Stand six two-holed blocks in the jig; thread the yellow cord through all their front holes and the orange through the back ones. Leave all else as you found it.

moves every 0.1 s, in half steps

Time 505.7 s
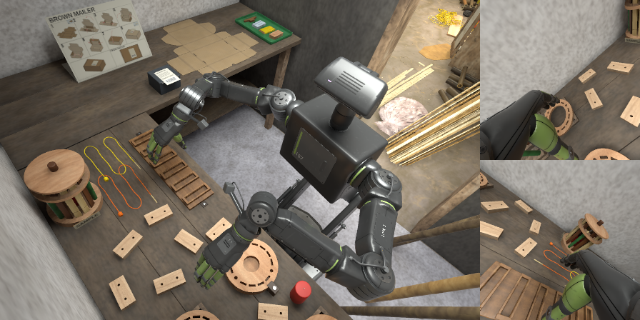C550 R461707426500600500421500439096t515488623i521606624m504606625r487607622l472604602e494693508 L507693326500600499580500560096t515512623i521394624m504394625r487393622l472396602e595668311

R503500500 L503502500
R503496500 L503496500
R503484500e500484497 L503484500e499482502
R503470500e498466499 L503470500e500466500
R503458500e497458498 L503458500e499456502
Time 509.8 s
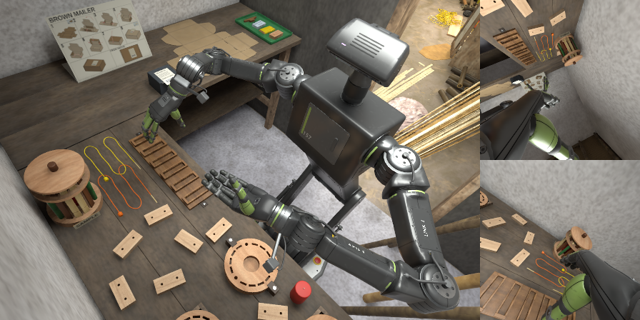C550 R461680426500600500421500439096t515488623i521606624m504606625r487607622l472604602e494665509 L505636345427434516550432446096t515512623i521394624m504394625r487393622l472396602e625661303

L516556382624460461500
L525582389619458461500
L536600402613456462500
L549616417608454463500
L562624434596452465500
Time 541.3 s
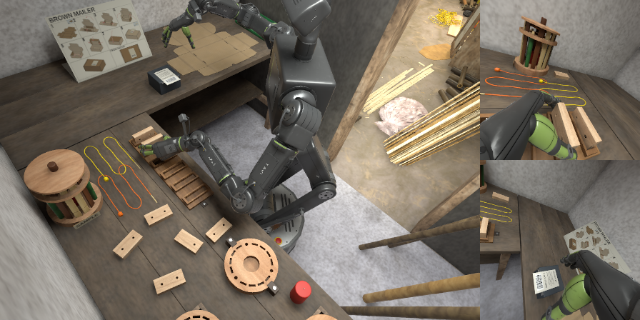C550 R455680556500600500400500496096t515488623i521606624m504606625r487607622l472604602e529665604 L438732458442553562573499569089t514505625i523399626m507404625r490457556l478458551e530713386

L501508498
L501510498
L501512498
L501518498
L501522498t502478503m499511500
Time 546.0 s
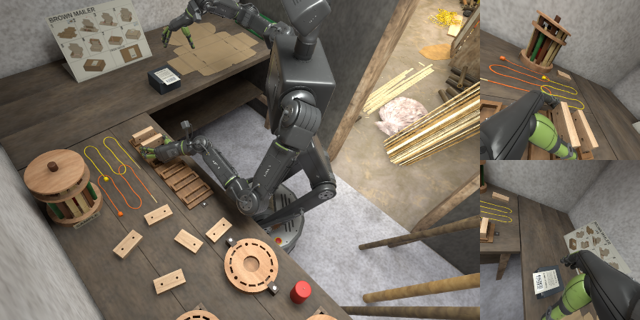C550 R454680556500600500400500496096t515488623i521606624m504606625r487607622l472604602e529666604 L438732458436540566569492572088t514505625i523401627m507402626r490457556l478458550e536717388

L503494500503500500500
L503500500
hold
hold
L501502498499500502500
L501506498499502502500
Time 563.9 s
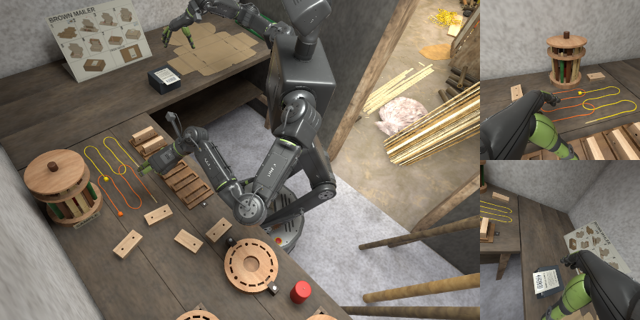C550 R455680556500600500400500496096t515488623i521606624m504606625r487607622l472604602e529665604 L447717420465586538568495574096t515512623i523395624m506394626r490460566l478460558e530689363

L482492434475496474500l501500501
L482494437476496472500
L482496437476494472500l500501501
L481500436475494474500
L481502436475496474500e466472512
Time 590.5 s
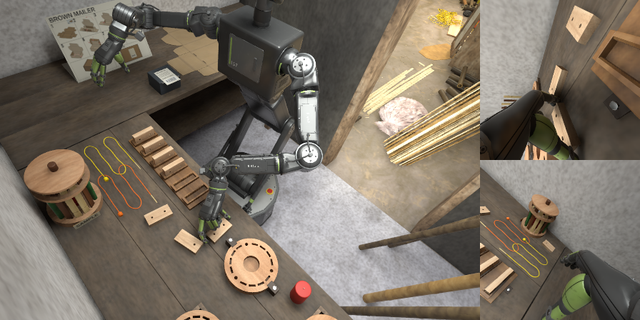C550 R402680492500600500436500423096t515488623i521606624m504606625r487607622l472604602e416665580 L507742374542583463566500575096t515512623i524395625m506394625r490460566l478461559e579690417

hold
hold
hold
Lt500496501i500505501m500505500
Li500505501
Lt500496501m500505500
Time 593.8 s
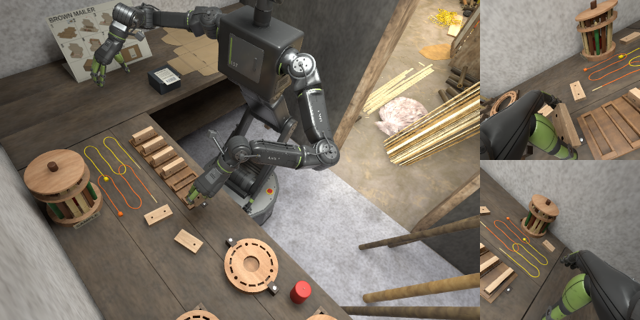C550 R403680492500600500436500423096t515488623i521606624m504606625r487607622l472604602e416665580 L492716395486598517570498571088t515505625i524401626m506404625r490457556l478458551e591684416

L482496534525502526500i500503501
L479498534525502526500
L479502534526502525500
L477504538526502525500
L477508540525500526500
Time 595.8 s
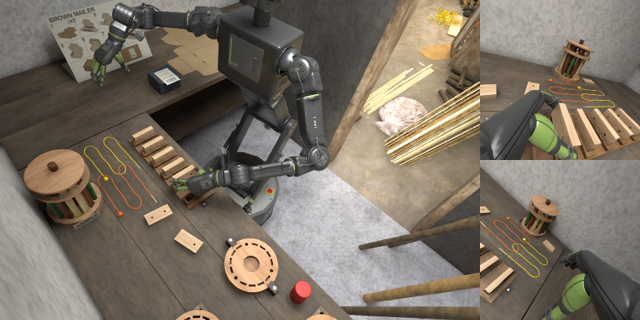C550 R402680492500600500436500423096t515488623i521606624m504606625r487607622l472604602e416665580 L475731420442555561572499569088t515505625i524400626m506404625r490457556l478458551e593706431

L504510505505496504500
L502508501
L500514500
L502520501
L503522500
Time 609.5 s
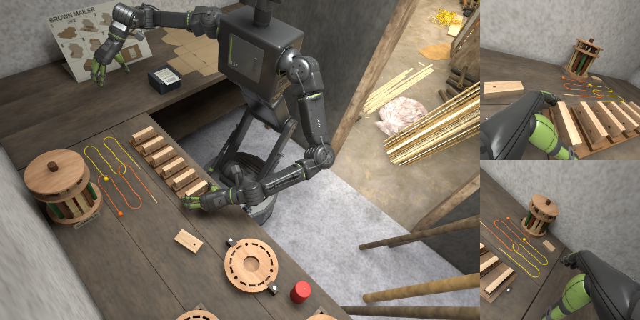C550 R403680492500600500436500423096t515488623i521606624m504606625r487607622l472604602e416665580 L488737407444556561574501567096t515512623i524394624m506394626r490460565l479461559e597706432

Lr500500501
Ll500500501
L501498498
L504486498
L505472496
L511452496e517470480
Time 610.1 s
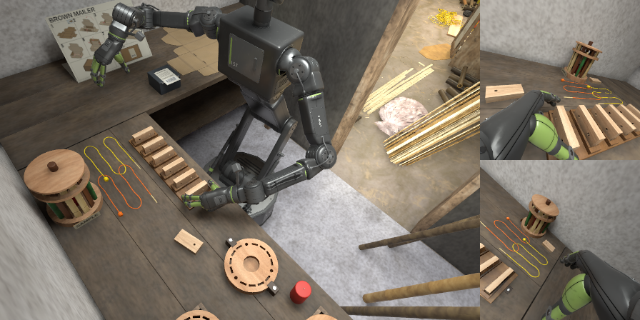C550 R403680492500600500436500423096t515488623i521606624m504606625r487607622l472604602e416665580 L488732406444556561574501567096t515512623i524394624m507394626r490460566l479461560e598704431

L518440493
L529440492490500503500
L540452493480500503500
L550462493472500504500
L558470493468502503500
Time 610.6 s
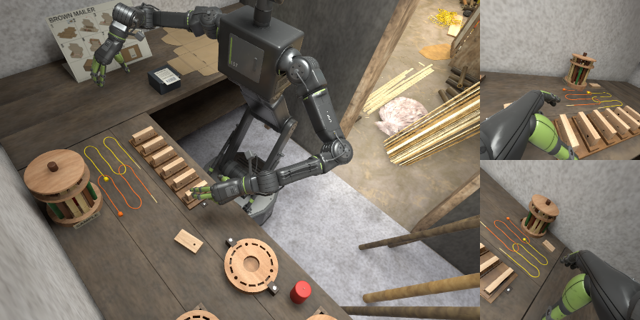C550 R403680492500600500436500423096t515488623i521606624m504606625r487607622l472604602e416665580 L498719404443564551574513566096t515512623i524394624m507394626r490460566l479461560e609695429

L560476493466502505500
L562480494466500505500
L561482495466500505500
L562482494466500505500
L565482493466500505500
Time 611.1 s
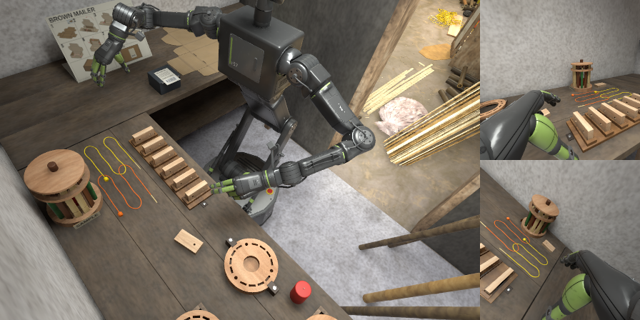C550 R403680492500600500436500423096t515488623i521606624m504606625r487607622l472604602e416665580 L515713401440575529573536558096t515512623i524394624m507394626r490460566l479461560e626684435

L565480493466502505500
L564480495466502505500
L562482497468502503500
L555486496470500503500e528522556
L545488496475500504500e518526549
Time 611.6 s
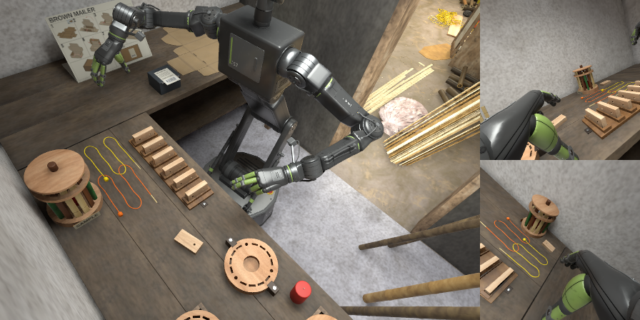C550 R403679492500600500436500423096t515488623i521606624m504606625r487607622l472604602e416665580 L530708399438578506572554543096t515512623i524394624m507394626r490460566l479461560e637683449

L534492498483500502500
L523496500489500502500
L511500498
hold
hold
hold
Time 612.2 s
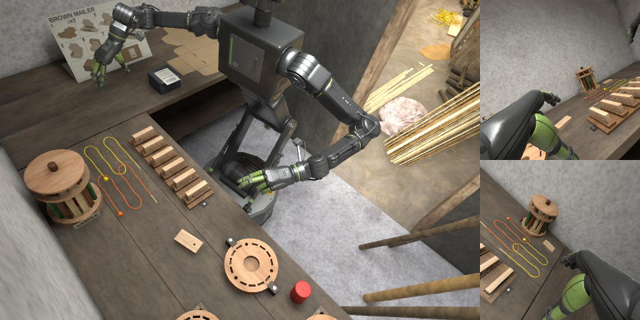C550 R403680492500600500436500423096t515488623i521606624m504606625r487607622l472604602e416665580 L534707398437578500572558539096t515512623i524394624m507394626r490460566l479461560e639688455

hold
hold
L500502503
hold
L500502503
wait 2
B500500501
B497500508
B493500521
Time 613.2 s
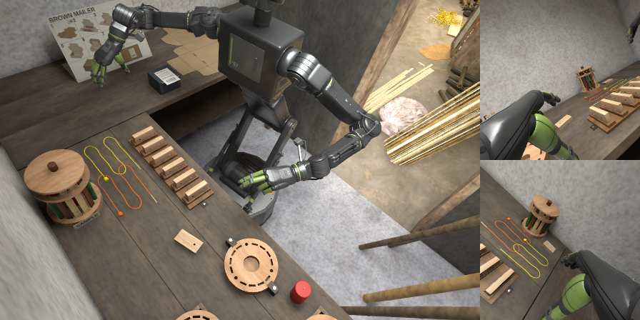C550 R403680490500600500438500422096t515488623i521606624m504606625r487607622l472604602e416665579 L537707398437578500571558540096t515512623i524394624m507394626r490460566l479461560e639688456

B488500536
B484500549
B480500559
B477500567
B476500571
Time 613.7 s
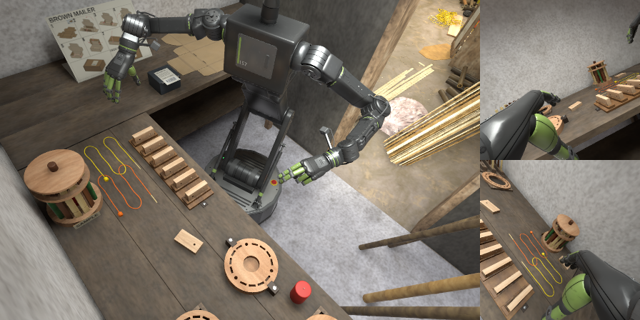C550 R421679471500600500455500411096t515488623i521606624m504606625r487607622l472604602e414665562 L571707409438578486561558554096t515512623i524394624m507394626r490460566l479461560e657688484

B476500572
B477499568
B480499561
B483500552
B487500540
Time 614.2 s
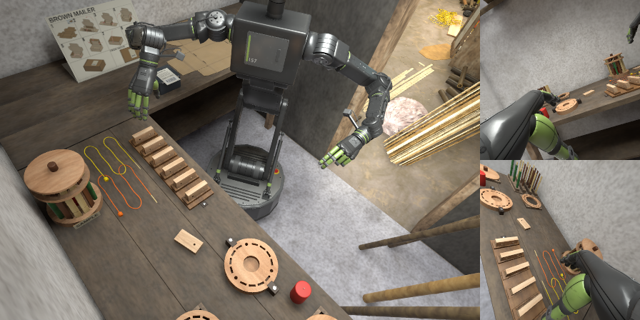C550 R445679455500600500477500403096t515488623i521606624m504606625r487607622l472604602e417665540 L604707429443578472547558567096t515512623i524394624m507394626r490460566l479461560e672688523

B491500526
B496500511
hold
hold
L498502499
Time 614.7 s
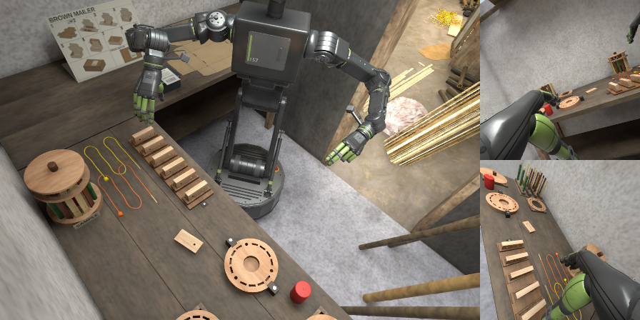C550 R448680452500600500480500402096t515488623i521606624m504606625r487607622l472604602e418665536 L608707432444578471545558568096t515512623i524394624m507394626r490460566l479461560e673688531

hold
hold
hold
R502502501
R508504499499500494500
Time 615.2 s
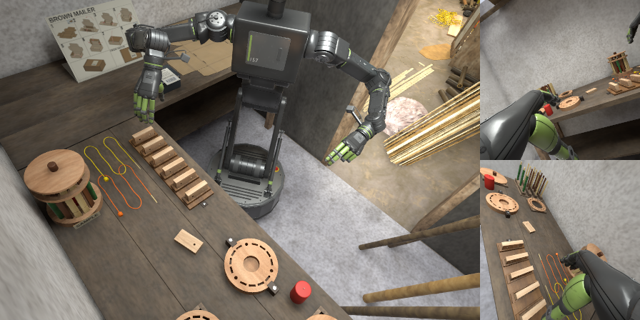C550 R448680452500600500480500402096t515488623i521606624m504606625r487607622l472604602e418665536 L608707432444578471545558568096t515512623i524394624m507394626r490460566l479461560e674688531

R517504498497500488500
R526504495496502482500e499496502
R535506494496502475500e499492502
R543504492497504468500e499492502
R552502491497506460500e499496502
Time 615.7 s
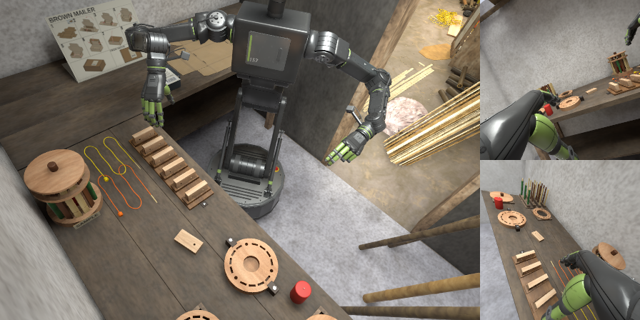C550 R459680450523597498478503402096t515488623i521606624m504606625r487607622l472604602e418665537 L608707432444578471545558568096t515512623i524394624m507394626r490460566l479461560e674688531

R557498490496508452500e500498503
R564494491498510443500e498498509
R566486492502512437500e497496510
R567478490505516429500e498492506
R561468488509520422500e497494510
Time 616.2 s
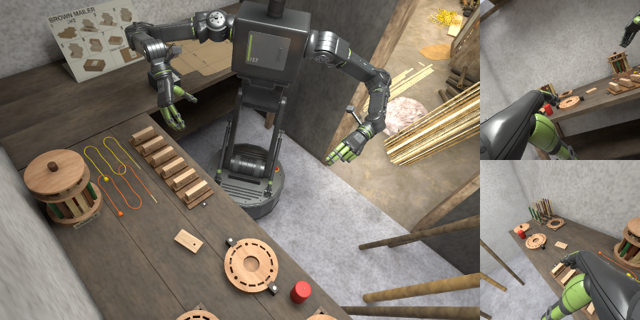C550 R479675447573568494473521406096t515488623i521606624m504606625r487607622l472604602e417664538 L608707432444578471545558568096t515512623i524394624m507394626r490460566l479461560e674688531

R555458486513526415500e498498509
R543448482518530409500e498494509
R524444478522532404500e498494513
R502438471527536398500e498494513
R479440464533540392500e498494513
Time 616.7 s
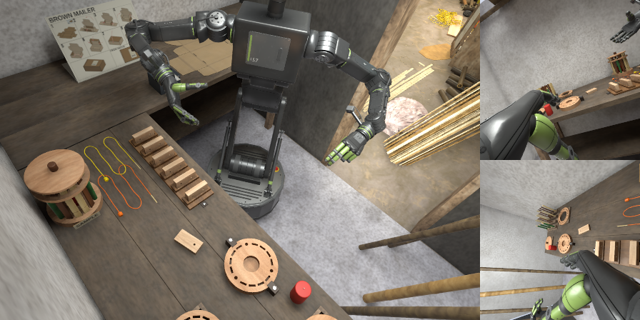C550 R487657440596490472484563424096t515488623i521606624m504606625r487607622l472604602e417663542 L608707432444578471545558568096t515512623i524394624m507394626r490460566l479461560e674688531

R456444459538542386500e498494513
R437450461543540382500e498492513
R426458465544536381500
R420470470543534382500
R416488475541530381500
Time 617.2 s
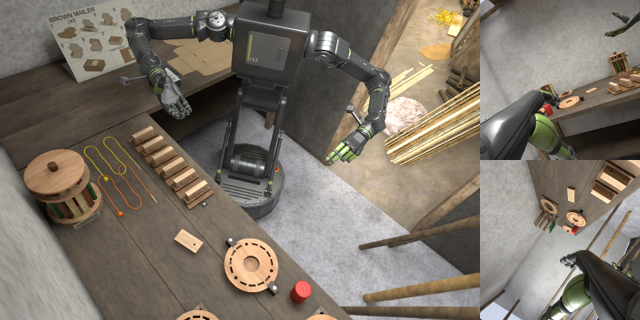C550 R466643427529437428546575452096t515488623i521606624m504606625r487607622l472604602e416662545 L608707432444578471545558568096t515512623i524394624m507394626r490460566l479461560e674688531

R413502480540530380500
R411522486540530380500
R413538493536530382500e498492513
R417554501534532381500e498490513
R420564510530536383500e499490512
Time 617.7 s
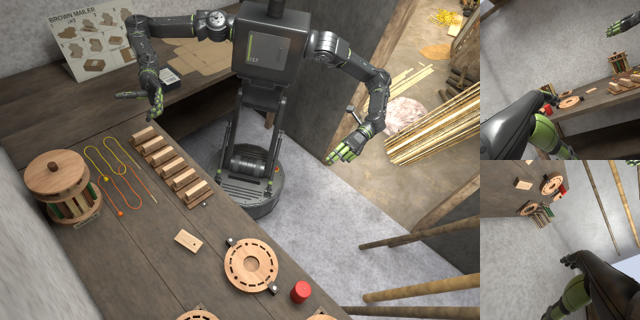C550 R439654423451483414585512449096t515488623i521606624m504606625r487607622l472604602e416660547 L608707432444578471545558568096t515512623i524394624m507394626r490460566l479461560e674688531

R427574518527540388500e499494512
R435580527524544391500e499496512
R445582534521546396500e499494512
R454582541517548403500e500494510
R462580547517552410500e500492507
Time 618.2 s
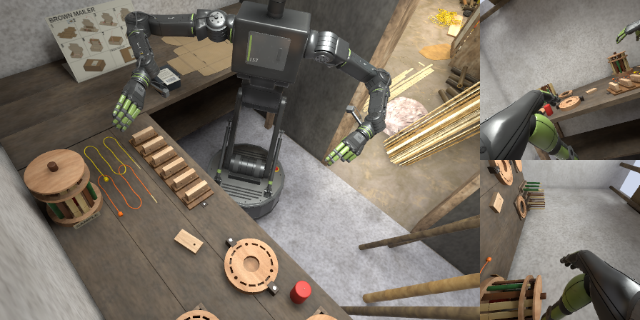C550 R423678432440558445538460417096t515488623i521606624m504606625r487607622l472604602e416659551 L608707432444578471545558568096t515512623i524394624m507394626r490460566l479461560e674688531

R469576552517554418500
R474572555515556426500
R478568559515556434500
R485560561515554444500
R490552557513550452500
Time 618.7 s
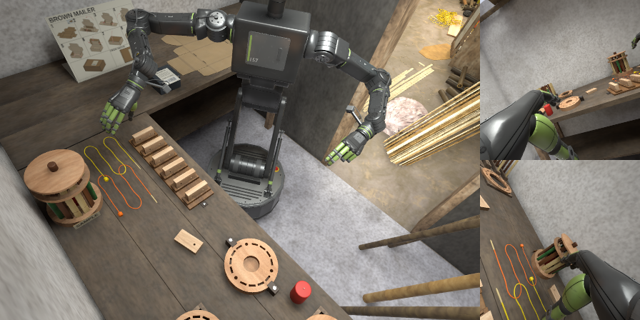C550 R417698449471594481467472410096t515488623i521606624m504606625r487607622l472604602e416658554 L608707432444578471545558568096t515512623i524394624m507394626r490460566l479461560e674688531

R495544554511546458500
R498538549512542464500
R500532543512536471500
R500526537510530477500
R500520530508526483500
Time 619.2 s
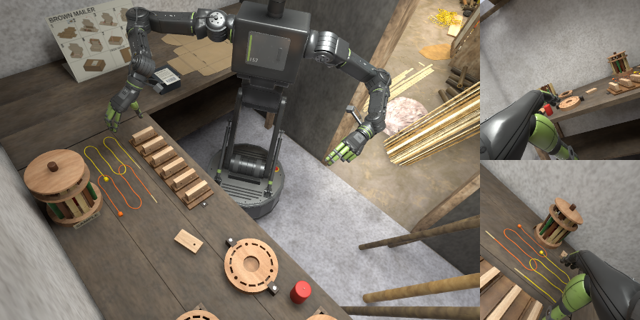C550 R417707461495600497433495426096t515488623i521606624m504606625r487607622l472604602e416657556 L608707432444578471545558568096t515512623i524394624m507394626r490460566l479461560e674688531

R502514524506520489500
R504510515505512494500
R501504508502504497500
R500502503
hold
R500502500500500500500
hold
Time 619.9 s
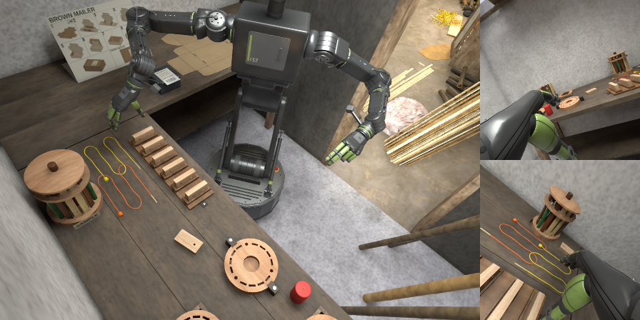C550 R418708464500600500427500432096t515488623i521606624m504606625r487607622l472604602e416657556 L608707432444578471545558568096t515512623i524394624m507394626r490460566l479461560e674688531

Rm500499500
Ri498500500m500488501r500494501l500499501
Ri496500500m500457488r500467498l502482507
Ri495500500m501442464r502439474l505451500
Rm502457455r502446453l507438474
Ri498500500m502481466r504471452l505458454
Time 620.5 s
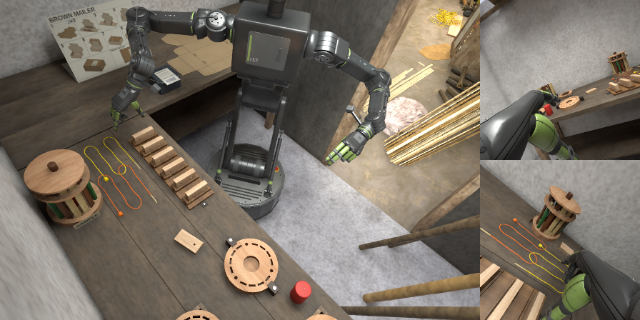C550 R418708464500600500427500432073t515488623i516604624m505548592r489546596l475553601e416657556 L608707432444578471545558568096t515512623i524394624m507394626r490460566l479461560e674688531

Rm501496486r502495473l504485462
Rm500498493r500499489l500501482
Rm500500495r500500495l501501494
Rt500510501i500490501m500500497l500500496 Lt500495501i500509501m500505499
Rt500512501i500489501
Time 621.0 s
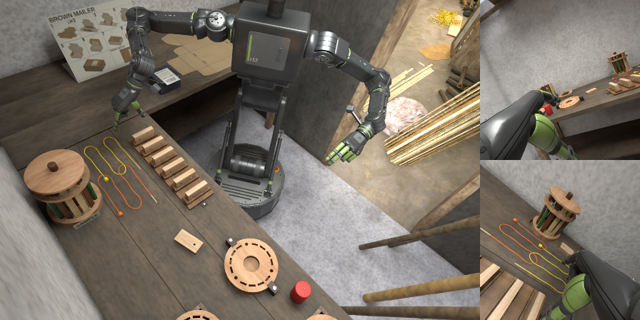C550 R418708464500600500427500432068t515490624i515602625m506543574r490540567l479539561e416657556 L608707432444578471545558568096t515511623i524397625m507395625r490460566l479461560e674688531

Rt500514501i500486501l500500499 Lt500495501i500507501m500505500
Rt500512500i500487500 Lt500494500i500506500m500506500
Rt500513500i500487500 Lt500494500i500506500m500506500
Rt500512500i500488500 Lt500495500m500505500
Rt500512500i500488500 Lt500495500i500505500m500506500
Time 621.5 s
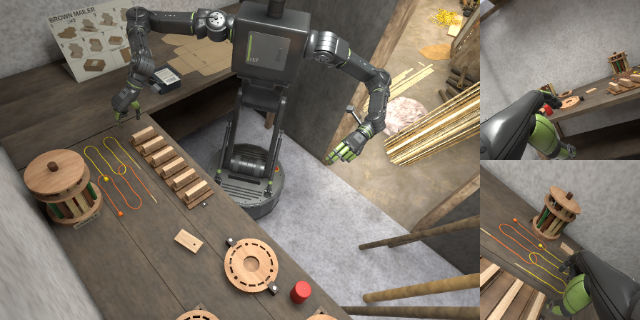C550 R418708464500600500427500432035t515512624i515581625m506543575r490540566l479539560e416657556 L608707432444578471545558568080t515501624i524408625m506404625r490460566l479461560e674688531

Rt500510500i500488500 Lt500494500i500506500m500505500
Rt500509500i500488500 Lm500505500
Rt500509500i500489500 Lt500495500i500505500m500505500
Rt500510500i500495500 Lt500495500i500505500m500505500
Rt500504500 Lt500495500i500505500m500505500
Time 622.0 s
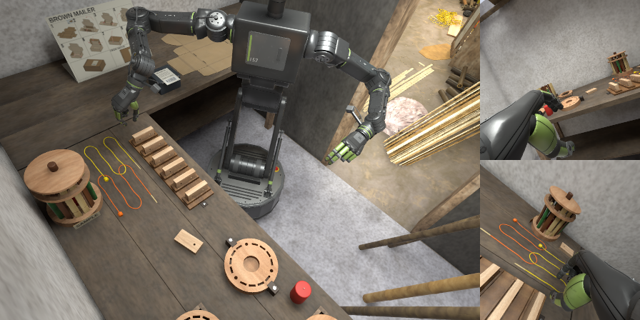C550 R418708464500600500427500432012t515526625i516564625m506543574r490540566l479539560e416657556 L608707432444578471545558568064t515494624i524417625m506413625r490460566l479461560e674688531

Rt500508498i501490498m500500499r500500499l500500499 Lt500495500i500505500m500505500
Rt500503500i500498500m500500499r500500499l501500500 Lt500495500i500505500m500505500
Rt501508498i501493498l500500499 Lt500495500i500505500m500505500
Rt500500501i499503501m500500501r500500501l501500500 Lt500496500i500505500m500505500
Rt500504499i500495499m500500499r500500499l500500499 Lt500496500i500505500m500505500
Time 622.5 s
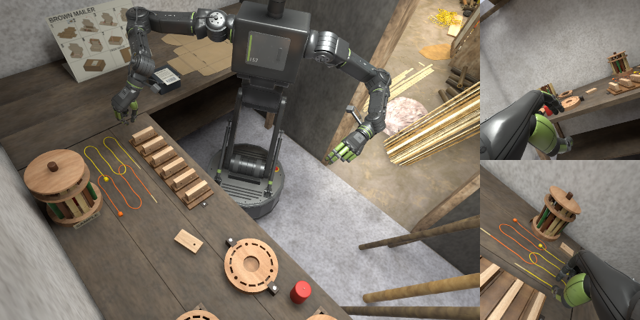C550 R418708464500600500427500432001t516535623i516558624m506543574r490540566l479539559e416657556 L608707432444578471545558568049t515486624i524424625m506420625r490460566l479461560e674688531

Rt499497501i499504501m500500501r500500501l500500501 Lt500496500i500505500m500505500
Lt500496500i500505500m500505500
Rm500500501r500500501 Lt500496500i500505500m500505500
Rt500499500 Lt500496500i500505500m500505500
Lt500496500i500505500m500505500
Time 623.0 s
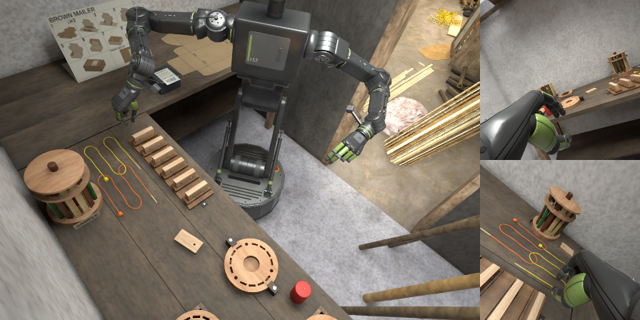C550 R418708464500600500427500432005t515532624i515561625m506544575r490540566l479539560e416657556 L608707432444578471545558568035t515480624i524432625m506428625r490460566l479461560e674688531

Lt500496500i500505500m500505500
Lt500496500i500505500m500505500
Lt500495500i500505500m500505500
Lt500495500i500505500m500505500
Lt500495500i500505500m500505500
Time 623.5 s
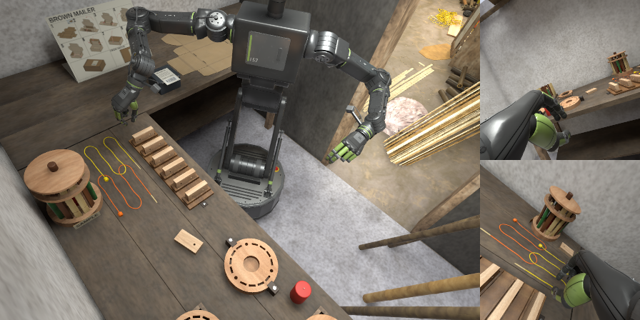C550 R418708464500600500427500432005t515532624i515561625m506544575r490540566l479539560e416657556 L608707432444578471545558568021t515474624i524440625m506436625r490460566l479461560e674688531

Lt500495500i500505500m500505500
Lt500495500i500505500m500505500
Lt500495500i500506500m500505500
Lt499495500i500505500m500505500
Lt499495500m500505500
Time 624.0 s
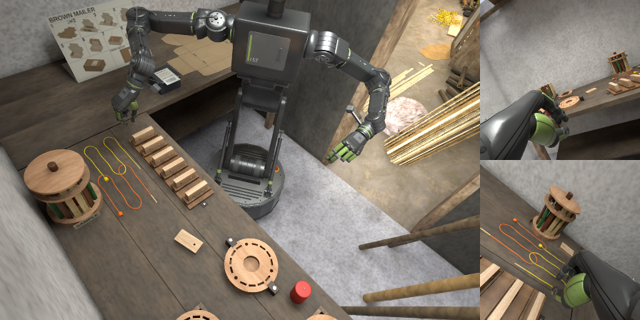C550 R418708464500600500427500432005t515532624i515561625m506544575r490540566l479539560e416657556 L608707432444578471545558568006t515467624i524448626m506444625r490460566l479461560e674688531

Lt500495500m500505500
Lt500495500m500504500
R500506497 L494502501t500495500
R496516489 L479504502t500495500
R490532480 L458508499t501492497i499504498m500504498l500500499
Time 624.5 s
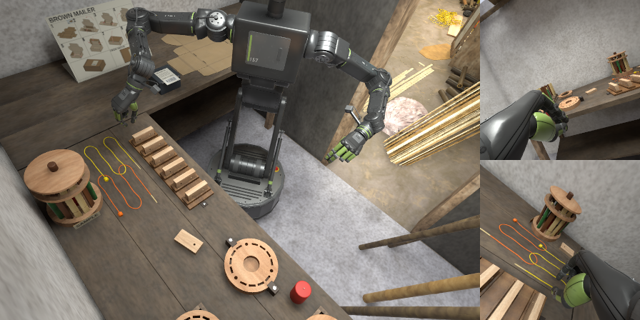C550 R417709463500600500427500432005t515532624i515561625m506544575r490540566l479539560e416658555 L606707432444578471545558568000t515460625i524449626m506449626r490460566l479461560e674687530

R484546471e500512470 L437510498t502482492i497509496m499509495r500500497l500500498
R486546469 L434510498t503477490i497511495m499511494l501500497
R491530478 L456508499t502484493i498508497m499508496r500500497l501499497
R496518492 L476506502t501493498i499504499m499503499r500500497
R500510497 L485502504t500500499i499501500m498500500r500500497l501499498
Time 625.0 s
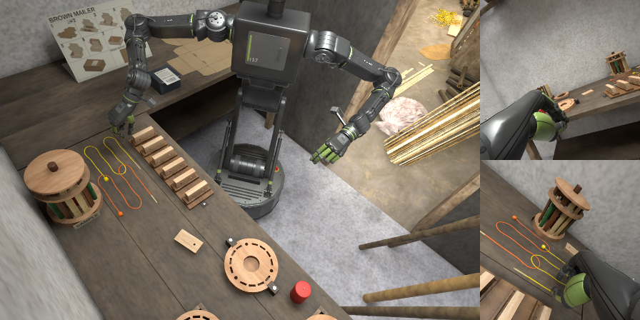C550 R414718457500600500427500431005t515532624i515561625m506544575r490540566l479539560e416661549 L593709431445578471545558568000t516457623i524450625m507451625r490460562l479460556e677678521

R500510497 L485502504i499501499r500500497l500500498
R498512496 L482504501r500499498l500500498
R496514495 L470504500502502501500
R498514493 L473504500r500499500l500499500e505446454
R498512493 Ll500500501e502446467
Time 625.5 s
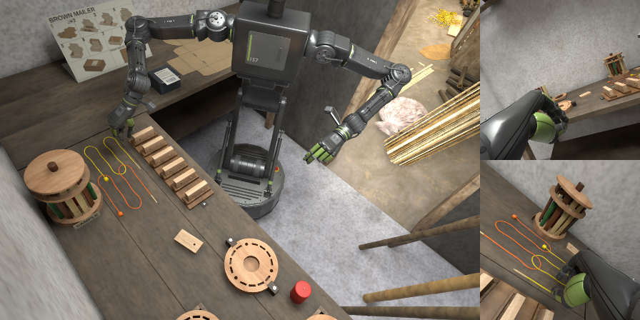C550 R414721455500600500427500432005t515532624i515561625m506544575r490540566l479539560e416662547 L587709431444577471545558568000t515459623i524450625m506451625r490459559l479460554e678667511

R498512496 L493506502500498500500r500500501
R498512499 L490504503
R500512497 L480506503
R499514494 L472508501500498497500
R499518494 L464510501t501497500m501501500
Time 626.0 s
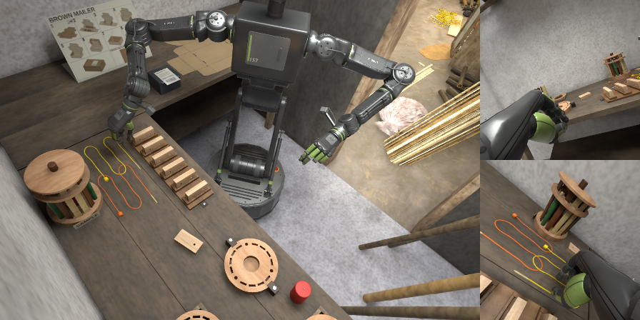C550 R413725453500600500427500432005t515532624i515561625m506544575r490540566l479539560e417664546 L582710431444577470544558568000t515459623i524450625m506451625r490459560l478460555e677664505

R500518497 L464510501501500498500
R498516499 L466510502m500501499
R498520499 L455512504
R503532500 L433518503
R506538499 L417524501e455520426
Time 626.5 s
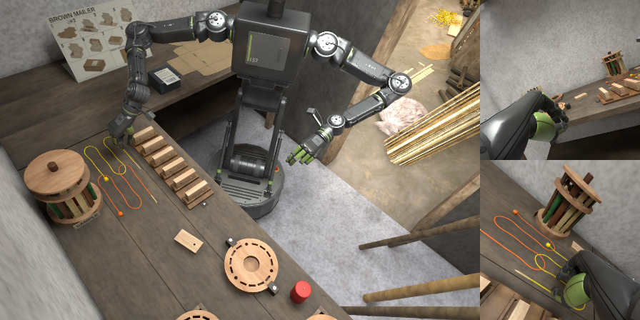C550 R413730452500600500427500431005t515532624i515561625m506544575r490540566l479539560e417666544 L569713431444577471544558568000t516458624i524449625m506450625r490459560l478460555e672669495

R504534498 L416528499501500498500e446516422
R500522500 L418528499
R502510501 L419534502
L420534503
L422532501
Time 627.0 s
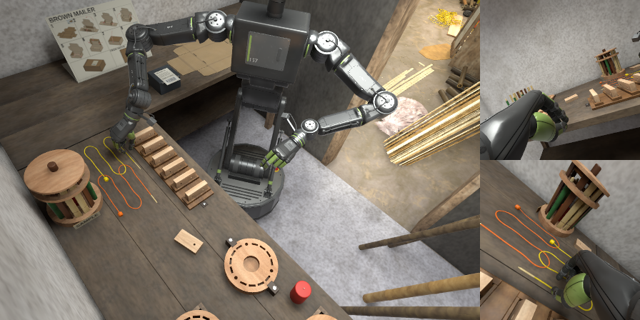C550 R413736452500600500427500431005t515532624i515561625m506544575r490540566l479539560e418668543 L546721430444578471545557569000t516458624i524449625m506450625r490459560l478460555e656678477

L423532500i499502500
L428532499
L440528500i499503499
L459518502
L477510500
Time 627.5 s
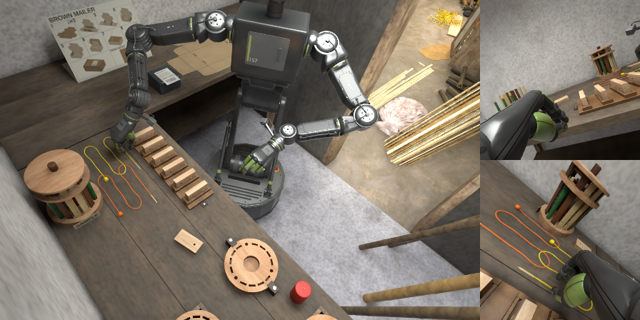C550 R413736452500600500427500431005t515532624i515561625m506544575r490540566l479539560e418668543 L528728429444578471545557569000t516458624i524450625m506450625r490459560l478460555e640687468

L493504502
L500502503
hold
hold
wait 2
R503500502 L504500501
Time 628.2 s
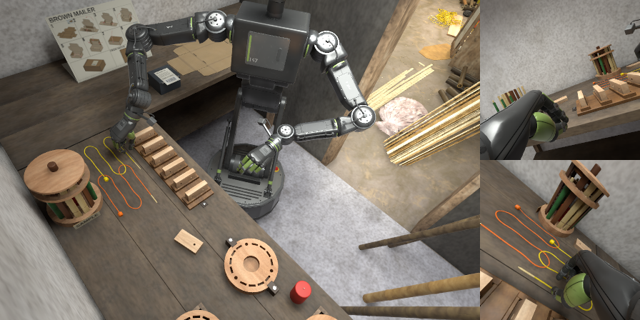C550 R413736452500600500427500431005t515532624i515561625m506544575r490540566l479539560e417668543 L527728429444578471545557569000t516458624i524450625m506450625r490459560l478460555e638687468

hold
R503500502
hold
hold
R502512501
R503524500
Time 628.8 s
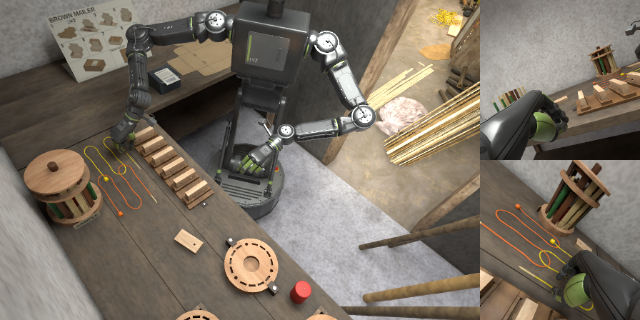C550 R413737452500600500427500431005t515532624i515561625m506544575r490540566l479539560e418668543 L527728429444578471545557569000t516458624i524450625m506450625r490459560l478460555e639687468

R503530500
R500526500
R500522500498500499500
R502518501
R503512502500500500500
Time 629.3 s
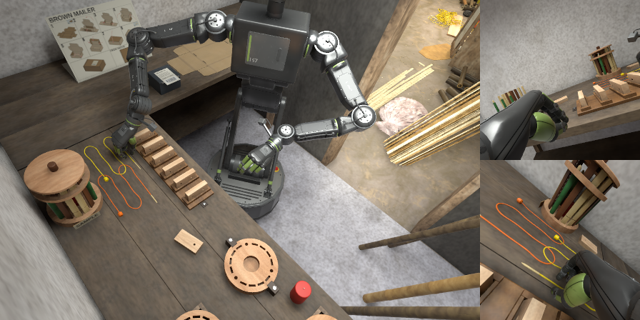C550 R413743452501600499427500431005t515532624i516561625m506544575r490540566l479539560e418671542 L527728429444578471545557569000t516458624i524450625m506450625r490459560l478460555e639687468

hold
hold
hold
Rt500504500i500496500
hold
Rt500504500i501496500
Rt500504500i501495500
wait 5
Rt500502500i500496499m500500499r500500499l500500499
Rt500504499i501495498m500500497r500500497l500500498
Rl501500497
hold
Ri501495499
hold
hold
hold
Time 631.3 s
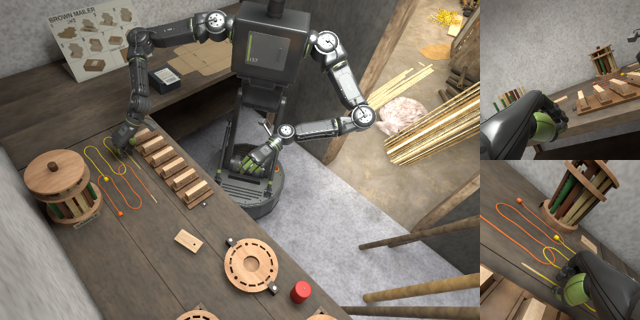C550 R413743452500600499427500431002t515534624i516560626m506543575r490540566l479539560e418671542 L527728429444578471545557569000t516458624i524450625m506450625r490459560l478460555e638687468

hold
hold
Ri500497499m500500497r500500497l500500498
Rm500500497
Rm500500497r500501498l500501498
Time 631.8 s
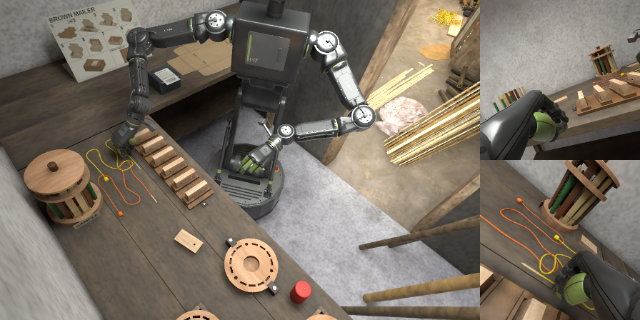C550 R413743452501600499427500431000t515538623i516555624m506544570r490540562l479539556e418671542 L527728429444578471545557569000t516458624i524450625m506450625r490459560l478460555e639687468

hold
hold
R498502506
R489502514
R480502523
R475502526
